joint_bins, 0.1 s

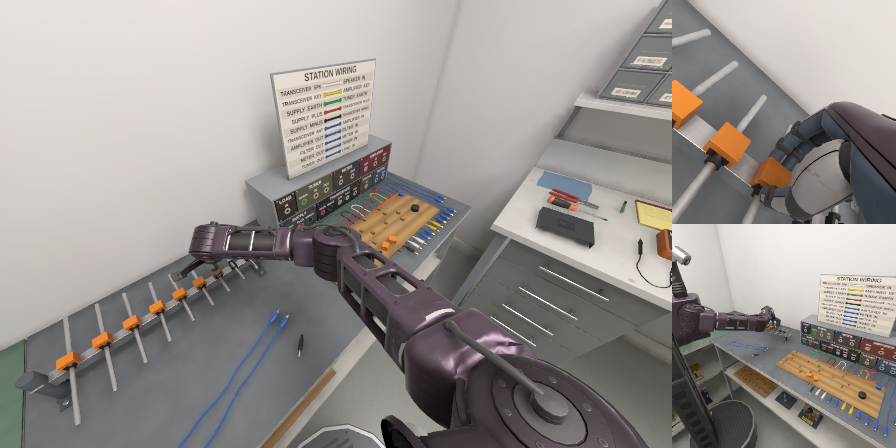R joints 71 7 -81 67 42 -62 50, 612 79 942, 0 0 -100, 96 28 0, 18, tips 12 23 105, 20 54 106, 5 54 105, -8 35 47, -18 35 43. Torso joints 725. Base. Head -28 42. Camera 126 -40 1453, 65 -35 -67, -47 -88 0

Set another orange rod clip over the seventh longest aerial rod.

128 128 128 128 128 128 128 66 128 126 128 128 130 128 128 130 128 128 128 128 128 128 128 128 128 128 128 128 128
